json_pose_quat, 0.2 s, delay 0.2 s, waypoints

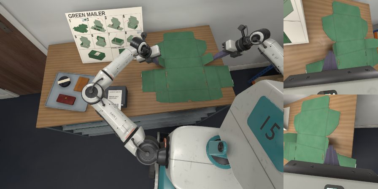R 617 -104 45, 14 43 -89, 14 -90 -41, 0. L 564 235 45, 27 -37 -89, 14 -90 41, 0. Base. Camera 46 234 819, 35 9 -93, 11 -99 -5
{"right": {"position": [0.617, -0.104, 0.045], "rotation": [0.218, -0.971, -0.055, -0.084], "gripper": 0.000}, "left": {"position": [0.564, 0.235, 0.045], "rotation": [0.201, 0.967, 0.099, 0.118], "gripper": 0.000}, "base": [0.000, 0.000, 0.000]}

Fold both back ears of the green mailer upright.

{"right": {"position": [0.608, -0.048, 0.064], "rotation": [0.132, -0.985, -0.065, -0.094]}, "left": {"position": [0.574, 0.180, 0.065], "rotation": [0.116, 0.983, 0.092, 0.111]}}
